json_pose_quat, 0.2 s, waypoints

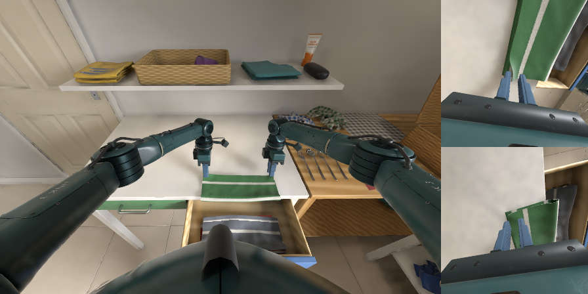R 537 -219 859, -26 -1 -97, -97 -1 26, 16. L 531 63 861, -26 -1 -97, -97 -2 26, 16. Base. Head 0 43. Camera 112 0 1403, 73 0 -68, 0 -100 0
{"right": {"position": [0.537, -0.219, 0.859], "rotation": [0.095, 0.705, -0.697, -0.090], "gripper": 0.016}, "left": {"position": [0.531, 0.063, 0.861], "rotation": [0.092, 0.708, -0.694, -0.090], "gripper": 0.016}, "base": [0.000, 0.000, 0.000], "head": [0.000, 0.750]}

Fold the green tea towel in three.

{"right": {"position": [0.540, -0.219, 0.864], "rotation": [0.083, 0.706, -0.699, -0.078]}, "left": {"position": [0.533, 0.062, 0.865], "rotation": [0.077, 0.710, -0.695, -0.081]}, "head": [0.002, 0.748]}
